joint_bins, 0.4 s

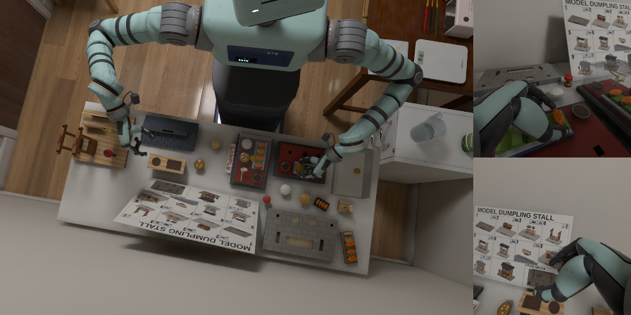R joints -5 62 31 136 100 -80 83, 389 -311 246, 17 64 -75, 97 -26 0, 26, tips 13 12 104, 12 66 105, 5 36 62. L joints 0 60 -19 125 73 -38 54, 382 197 51, -4 -71 -70, -100 6 0, 21, tips 13 -17 105, 13 -62 105, 5 -37 61. Torso joints 242. Base. Camera 528 -23 1184, -14 -1 -99, -11 99 0

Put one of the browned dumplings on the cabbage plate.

128 128 128 128 128 128 128 83 128 128 128 128 128 128 128 128 128 128 128 128 128 127 128 129 66 128 130 128 128 126 128 128 128 128 128 128 128 128
